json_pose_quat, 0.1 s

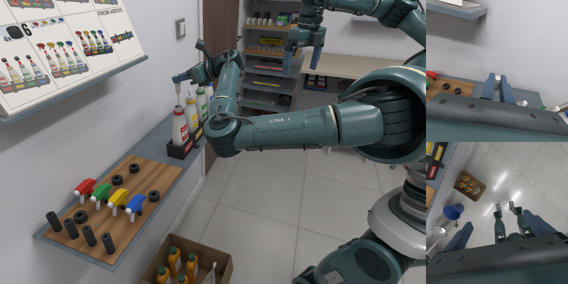R 411 69 355, 0 0 -100, 0 -100 0, 110. L 641 402 305, 71 61 -36, 64 -77 -2, 12. Base. Camera -149 705 611, 72 -41 -56, -49 -87 1
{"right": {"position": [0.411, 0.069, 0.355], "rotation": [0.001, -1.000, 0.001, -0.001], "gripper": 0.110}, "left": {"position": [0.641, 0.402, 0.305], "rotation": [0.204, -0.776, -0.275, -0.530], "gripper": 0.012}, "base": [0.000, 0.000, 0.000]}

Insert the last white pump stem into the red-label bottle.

{"left": {"position": [0.641, 0.402, 0.283], "gripper": 0.007}}
